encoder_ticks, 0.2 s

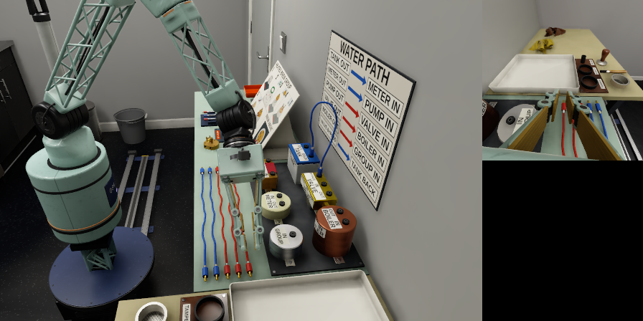R joints 29 36 113 -92 43 -33, 644 -606 86, 1 -79 -61, -99 7 -11, 20. Torso joints 31. Camera 554 -1172 701, 10 83 -55, 99 -12 0
2379,2461,3334,1003,2541,1677,20,31

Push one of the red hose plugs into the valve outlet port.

2363,2495,3347,932,2615,1713,20,31
